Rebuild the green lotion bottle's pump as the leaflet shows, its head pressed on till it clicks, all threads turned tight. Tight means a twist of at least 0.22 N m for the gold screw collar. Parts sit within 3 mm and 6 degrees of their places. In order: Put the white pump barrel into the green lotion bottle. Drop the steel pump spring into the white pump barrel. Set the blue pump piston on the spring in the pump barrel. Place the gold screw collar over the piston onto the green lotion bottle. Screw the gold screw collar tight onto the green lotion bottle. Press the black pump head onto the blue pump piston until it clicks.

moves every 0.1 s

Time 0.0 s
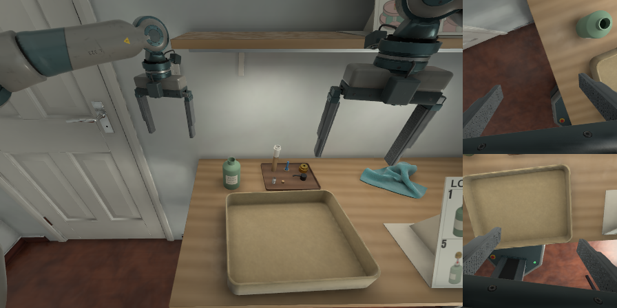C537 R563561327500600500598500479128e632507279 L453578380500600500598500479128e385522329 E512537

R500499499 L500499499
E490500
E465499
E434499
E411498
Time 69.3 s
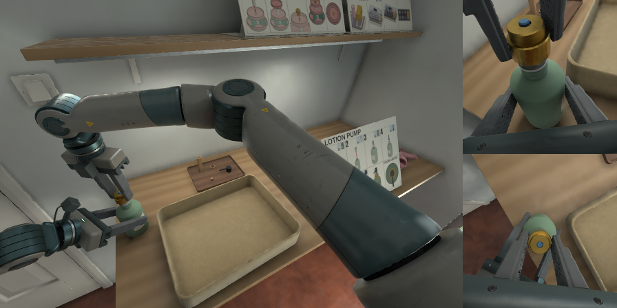C536 R420607343502599510598500482038e504537338 L422632347543557570585500448072e337574239 E486536

R501507500
R501507500
R502506499
R502506499
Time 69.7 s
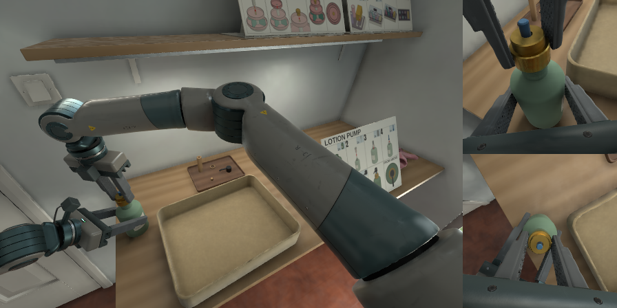C536 R420609343502599510598500482038e504538338 L422632347543557570585500448072e337574239 E486536

R502506499
R501507500
R501506500
R501506500
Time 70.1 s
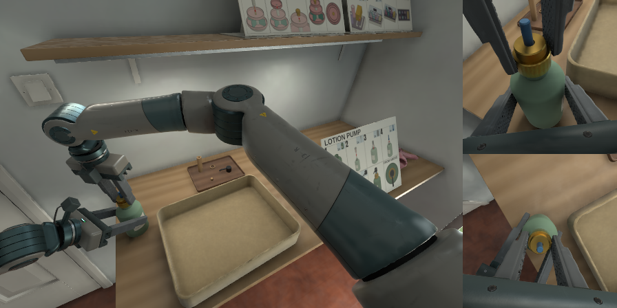C536 R420612343502599510598500482038e504540338 L422632347543557570585500448072e337574240 E486536

hold
hold
hold
R501499499500500500512
hold
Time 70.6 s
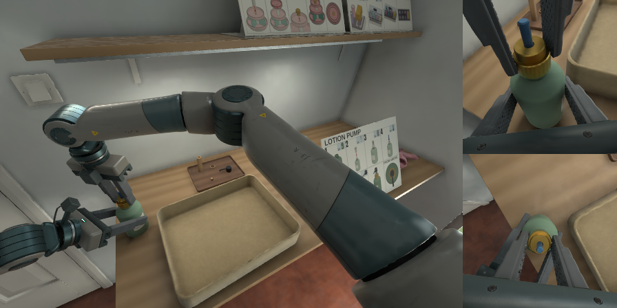C536 R420612343502599510598500482038e504540338 L422632347543557570585500448072e337574239 E486536

hold
hold
R502499499497497500500
R501499498491492501500
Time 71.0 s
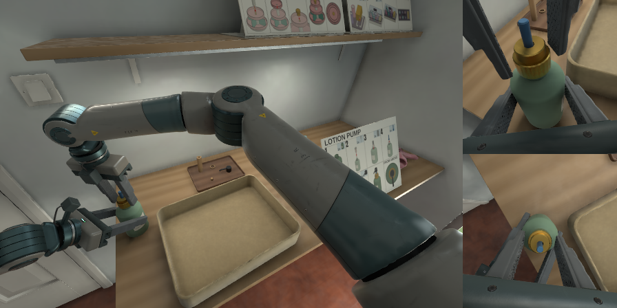C536 R420612343502600509599500484050e504540338 L422632347543557570585500448072e337574240 E486536

R501499497489479501500
R501500498491462500500
R502500498495446500500
R501499498498437500500
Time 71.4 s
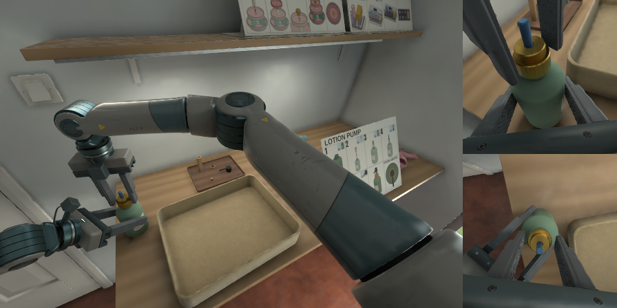C536 R420612343500600500597500523050e505544339 L422632347543557570585500448072e337574239 E486536

R501499499499433500500
R501499499500432500500
R501499499500431500500
R501499499500431500500
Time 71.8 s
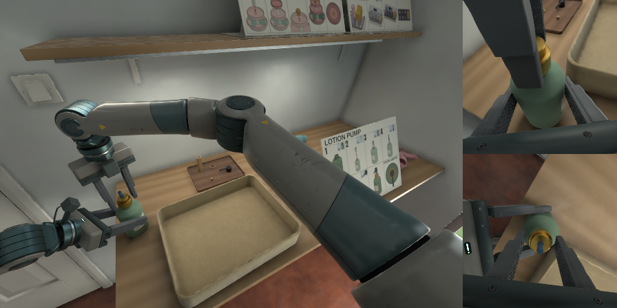C536 R420612343500600499564500577050e505545340 L422632347543557570585500448072e337574239 E486536

R501499499500443500500
R501499500500465500500
R501499500501485500500
hold
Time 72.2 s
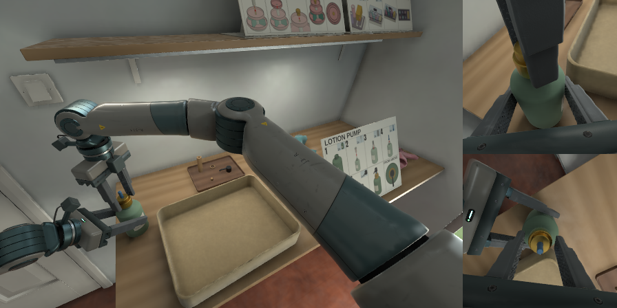C536 R420612343501600500521500598050e505546340 L422632347543557570585500448072e337574239 E486536

R502499499
hold
R502499499500500500481
hold
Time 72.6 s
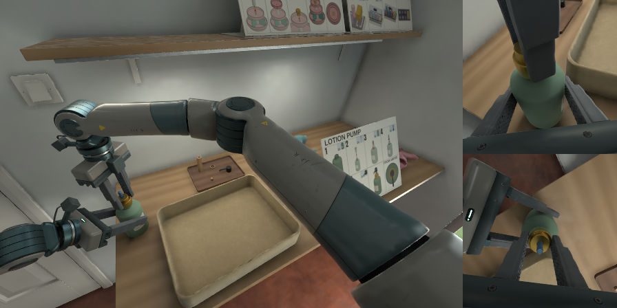C536 R420612343501600500521500598038e505546340 L422632347543557570585500448072e337574239 E486536

hold
hold
R501499499500503500500
R501499499500509501504
R501499499500511501500
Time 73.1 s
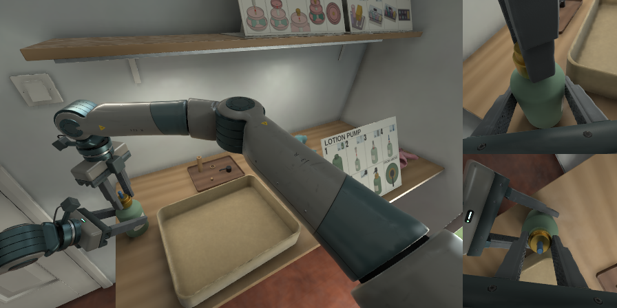C536 R420612343500600500525500597038e505546340 L422632347543557570585500448072e337574239 E486536

hold
R501499499500505500500
hold
hold
